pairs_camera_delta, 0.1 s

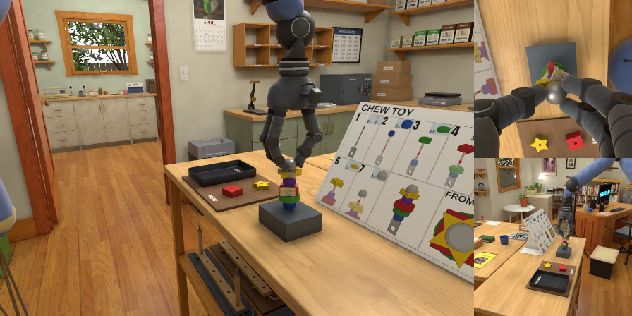R 120 2 661, 2 96 27, -95 10 -30, 17, tips 0 -19 176, 15 20 178, -15 20 178. Base. Camera 354, -2 -96 -28

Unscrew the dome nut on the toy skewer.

position x=+0 y=-1 z=+1 rotation rx=-0.5 ry=-25.0 rz=-7.2 grip=-15 thumb thumb_x=+0 thumb_y=+12 thumb_z=-4 index index_x=+0 index_y=-9 index_z=-3 middle middle_x=+0 middle_y=-10 middle_z=-3 | base forward=+0 left=+0 turn_left=+0.0
